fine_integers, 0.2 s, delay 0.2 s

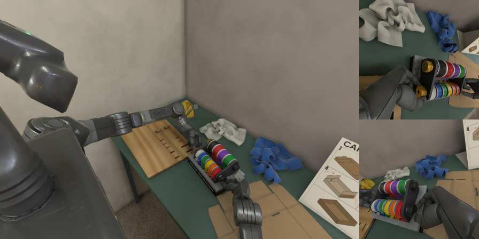R 486 19 74, 2 82 -57, 97 -14 -18, 5, tips 14 32 124, 16 60 125, 6 44 74, -10 40 66, -21 39 59. L 518 230 78, -47 -81 -35, -70 10 71, 15, tips 14 -26 124, 15 -67 125, 6 -45 62, -10 -43 56, -22 -42 51. Base. Camera 71 -235 741, 48 64 -60, 79 -61 -3
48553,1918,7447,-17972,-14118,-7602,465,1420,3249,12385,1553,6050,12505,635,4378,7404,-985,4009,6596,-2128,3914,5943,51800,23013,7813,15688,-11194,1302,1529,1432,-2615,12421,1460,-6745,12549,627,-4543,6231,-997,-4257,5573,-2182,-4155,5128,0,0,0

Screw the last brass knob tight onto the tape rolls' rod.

48541,2149,7547,-17933,-14114,-7628,3176,1831,1277,12428,1545,7637,12528,629,4371,7360,-992,4015,6545,-2116,3923,5880,51772,22951,7777,15671,-11205,1311,0,1631,-4609,11819,1772,-4776,11978,628,-4547,6224,-1012,-4240,5566,-2115,-4066,5189,3,-1,-4
